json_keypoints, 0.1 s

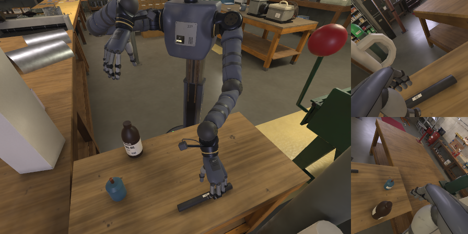R 568 -73 417, 0 0 -100, 100 0 0, 96, tips 15 -12 123, 21 106 124, 4 106 125, -13 107 122, -28 104 102. L 723 322 76, 11 -9 -99, -71 -71 -1, 52, tips 15 -13 124, 21 -80 125, 4 -80 125, -12 -81 122, -27 -83 109. Camera 1035 340 699, -68 -31 -67, -40 92 -2
{"right": {"points": [567.5, -73.3, 537.1, 509.5, -73.5, 417.1, 625.5, -73.3, 417.1], "thumb": [14.9, -12.0, 123.1], "index": [21.1, 105.6, 124.2], "middle": [3.9, 106.3, 125.3], "ring": [-12.6, 106.7, 121.6], "little": [-28.2, 104.3, 102.2]}, "left": {"points": [710.3, 332.7, 194.8, 697.8, 296.7, 75.5, 748.8, 347.5, 76.5], "thumb": [15.2, -13.4, 124.4], "index": [20.8, -80.4, 125.4], "middle": [4.1, -80.4, 125.2], "ring": [-12.4, -80.9, 121.8], "little": [-27.3, -82.8, 109.0]}}

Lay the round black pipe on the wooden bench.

{"right": {"points": [567.6, -73.9, 536.8, 509.5, -74.0, 416.8, 625.5, -73.8, 416.8]}, "left": {"points": [719.0, 334.5, 181.4, 699.5, 306.4, 60.9, 750.6, 357.2, 62.3], "thumb": [15.3, -12.8, 124.7], "index": [20.8, -80.6, 125.4], "middle": [3.3, -80.1, 125.2], "ring": [-12.4, -81.6, 121.8]}}
